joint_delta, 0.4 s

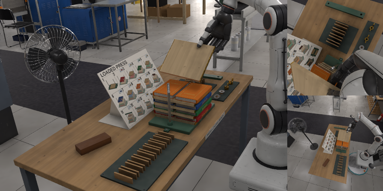R joints 49 4 85 -9 110 12, 488 -238 328, 31 79 -53, 16 -59 -79, 6, tips 22 52 177, 30 79 178, 6 78 176, -17 77 171, -39 82 154. Torso joints 425. Base. Camera -136 1120 762, 53 -74 -41, -83 -56 -8

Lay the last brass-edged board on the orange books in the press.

R487496609560451500494t504539483i498480492m500493497r500498500l500500500 B500500500
